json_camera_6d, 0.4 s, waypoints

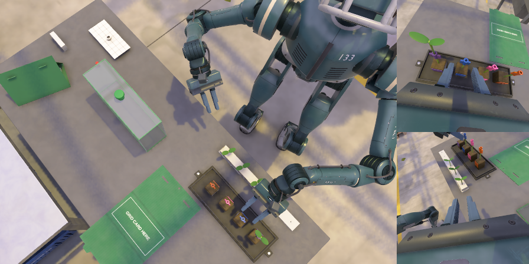R 50 -85 1080, 30 86 40, -92 38 -12, 20. L 172 270 1015, -55 67 50, -66 -71 22, 42. Base. Camera 1160, 0 -30 -95
{"right": {"position": [0.050, -0.085, 1.080], "rotation": [0.253, 0.334, -0.908, -0.919, 0.376, -0.118], "gripper": 0.020}, "left": {"position": [0.172, 0.270, 1.015], "rotation": [-0.507, 0.213, -0.835, -0.663, -0.715, 0.221], "gripper": 0.042}, "base": [0.000, 0.000, 0.000]}

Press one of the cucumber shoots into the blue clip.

{"right": {"position": [0.081, 0.033, 1.138], "rotation": [0.391, 0.264, -0.882, -0.798, 0.574, -0.182], "gripper": 0.020}, "left": {"position": [0.315, 0.301, 0.972], "rotation": [-0.518, 0.229, -0.824, -0.664, -0.715, 0.219], "gripper": 0.042}, "base": [0.000, 0.000, 0.000]}
